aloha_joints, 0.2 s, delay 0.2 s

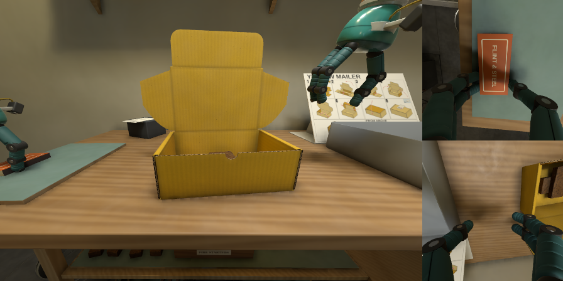R joints 97 81 -59 103 99 -89 -45, 517 -278 170, 14 10 -98, -2 99 10, 67, tips 0 -43 145, 12 42 147, -12 42 147. L joints 106 94 -103 95 -78 66 -69, 479 468 27, 4 2 -100, 4 -100 -2, 47, tips 0 35 146, 12 -30 147, -12 -29 147. Torso joints 430. Base. Head 0 17. Camera 196 -1 170, 96 0 -30, 0 -100 0
[1.845, 1.647, -1.806, 1.651, -1.362, 1.149, -1.199, 0.38, 0.000, 0.035, 0.146, 0.012, -0.030, 0.147, -0.012, -0.029, 0.147, 1.695, 1.417, -1.037, 1.791, 1.733, -1.555, -0.782, 0.53, 0.000, -0.043, 0.145, 0.012, 0.042, 0.147, -0.012, 0.042, 0.147, 0.430, 0.000, 0.000, 0.000, -0.002, 0.300]

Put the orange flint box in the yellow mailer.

[1.843, 1.645, -1.810, 1.653, -1.375, 1.148, -1.191, 0.24, 0.000, 0.018, 0.142, 0.012, -0.016, 0.144, -0.012, -0.017, 0.144, 1.697, 1.417, -1.037, 1.790, 1.733, -1.556, -0.781, 0.54, 0.000, -0.043, 0.146, 0.012, 0.042, 0.147, -0.012, 0.042, 0.147, 0.430, 0.000, 0.000, 0.000, -0.001, 0.300]
